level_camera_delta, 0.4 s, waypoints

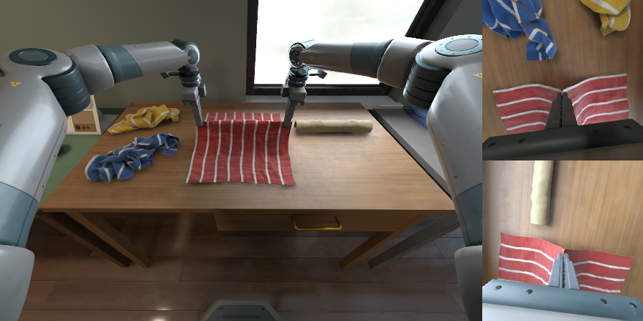R 190 422 637, 0 100 6, 0 6 -100, 3. L -172 423 639, 0 100 6, 1 -6 100, 3. Base. Head 0 45. Camera 1330, 0 71 70, 100 0 0

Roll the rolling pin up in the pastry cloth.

R500420500509500500497 L500420500509500500498 B500500500 E500499
